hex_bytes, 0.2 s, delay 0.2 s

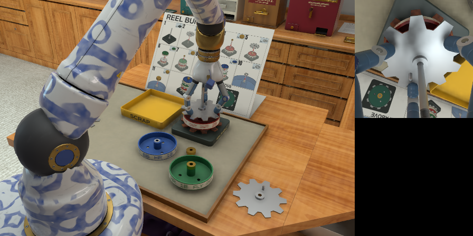R 87 476 839, 0 100 0, -86 0 51, 77, tips 0 -36 146, 45 25 147, -46 24 146. Base. Camera 572, 0 53 85, 100 -1 0

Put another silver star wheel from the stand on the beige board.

8008057CD80080080090B800800800800800800800800800800800800
